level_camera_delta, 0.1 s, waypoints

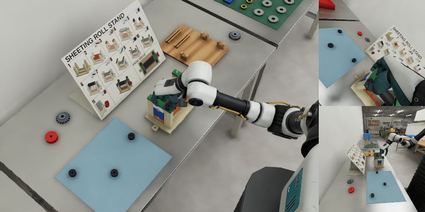R 14 1059 740, -1 100 -1, -94 0 35, 24, tips 15 20 124, 15 74 125, 7 44 74, -10 40 66, -21 39 60. Base. Camera 1233, 0 82 57, 100 0 0

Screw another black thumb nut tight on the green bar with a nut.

R460504461500474500501t500499500i500500500m500499499r500500500l499500499 B500500500
